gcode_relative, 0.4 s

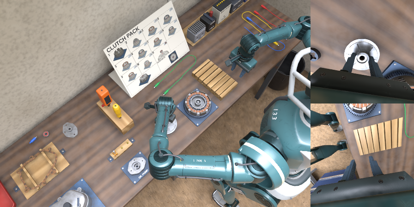R 384 -135 157, 2 1 -100, 100 0 2, 40. L 467 245 27, 1 -1 -100, 26 -96 1, 39. Base. Camera 82 597 1328, 34 -27 -90, -68 -74 -4

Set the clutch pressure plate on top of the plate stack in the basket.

T2 G91 G1 X-0.2 Y0.4 Z36.5 A0.0 B0.0 C0.0 S29.7
